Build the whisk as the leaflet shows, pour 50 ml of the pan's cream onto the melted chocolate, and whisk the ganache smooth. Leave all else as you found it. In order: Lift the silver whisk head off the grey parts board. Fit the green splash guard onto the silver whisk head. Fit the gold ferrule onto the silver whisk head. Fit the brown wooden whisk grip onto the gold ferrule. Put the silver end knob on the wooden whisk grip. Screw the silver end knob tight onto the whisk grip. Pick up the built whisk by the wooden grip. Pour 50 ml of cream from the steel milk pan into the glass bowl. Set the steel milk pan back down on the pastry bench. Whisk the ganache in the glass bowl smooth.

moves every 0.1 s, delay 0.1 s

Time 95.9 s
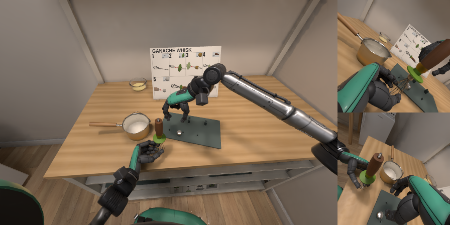C546 R510598333498600493405501532040t515519625i524575626m506575626r490540566l479539560e595562275 L492615310585524547550497413021t514473624i520439625m502436626r487445622l472441609e426590192 E509541

R512534507
R507530504501500500500
R502524502
R500516500
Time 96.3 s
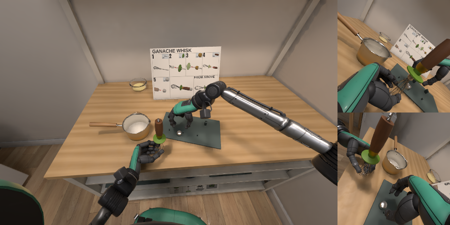C546 R514612335499600495405500532040t515519625i524575626m506575626r490540566l479539560e596567273 L492616310585524547550497413021t514473624i520439625m502436626r487445622l472441609e426590192 E509541

R500508500
hold
hold
hold
hold
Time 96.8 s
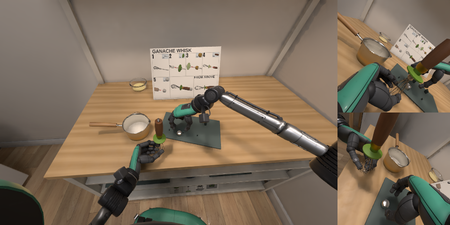C546 R514614335499600495405500532040t515519625i524575626m506575626r490540566l479539560e596568272 L492615310585524547550497413021t514473624i520439625m502436626r487445622l472441609e426590192 E509541

R499503499
R499507499
R500511500
R500514500
R500515500
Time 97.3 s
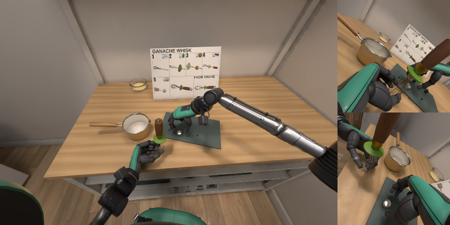C546 R514618335499600495405500532040t515519625i524575626m506575626r490540566l479539560e595569272 L492615310585524547550497413021t514473624i520439625m502436626r487445622l472441609e426590192 E509541

R500514499
R500511499
R500508500
R500504500
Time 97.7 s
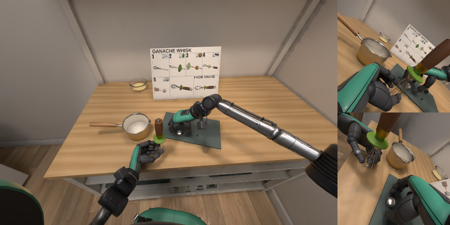C546 R514623335499600495405500532040t515519625i524575626m506575626r490540566l479539560e594571271 L492615310585524547550497413021t514473624i520439625m502436626r487445622l472441609e426590192 E509541

hold
hold
hold
Rt500506500i500494500m500494500
hold
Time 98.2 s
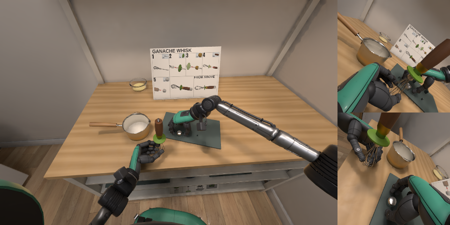C546 R514624335499600495405500532037t515520625i524573626m506573626r490540566l479539560e594571271 L492615310585524547550497413021t514473624i520439625m502436626r487445622l472441609e426590192 E509541

Rt500505500i500493500m500494500
Rt500505500i500493500m500494500
Rt500505500i500493500m500494500
Rt500505500i500493500m500494500
